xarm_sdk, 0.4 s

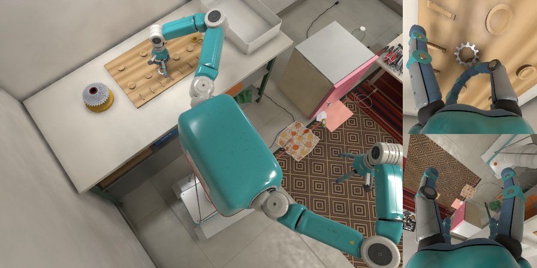R 375 -304 282, 0 0 -100, 0 100 0, 126, tips 0 -73 123, 72 0 123, 0 72 123, -72 0 123. L 12 646 58, -4 -2 -100, -98 20 4, 0, tips 0 5 110, 87 0 116, 0 -5 112, -86 0 116. Base. Camera -237 -268 1332, 17 33 -93, 87 -49 -1
right.set_servo_cartesian([375.4, -304.4, 282.4, 179.9, 0.0, 179.9])
right.set_gripper_position(850)
right.move_thumb(0.0, -72.6, 123.2)
right.move_index(72.4, 0.0, 123.3)
right.move_middle(0.0, 72.4, 123.3)
right.move_ring(-72.4, 0.0, 123.3)
left.set_servo_cartesian([11.8, 646.3, 57.8, 177.7, -1.5, -101.7])
left.set_gripper_position(0)
left.move_thumb(0.0, 4.6, 109.9)
left.move_index(87.0, 0.0, 115.6)
left.move_middle(0.0, -5.4, 112.0)
left.move_ring(-86.3, 0.0, 116.2)
base.move(0.0, 0.0, 0.0)

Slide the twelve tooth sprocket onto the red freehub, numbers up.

right.set_servo_cartesian([375.6, -304.5, 282.3, 179.9, -0.1, 179.9])
right.move_ring(-72.3, 0.0, 123.3)
left.set_servo_cartesian([8.3, 640.0, 58.9, 179.3, -0.8, -116.1])
left.move_thumb(0.0, 4.6, 108.9)
left.move_index(86.6, 0.0, 115.6)
left.move_middle(0.0, -2.2, 108.7)
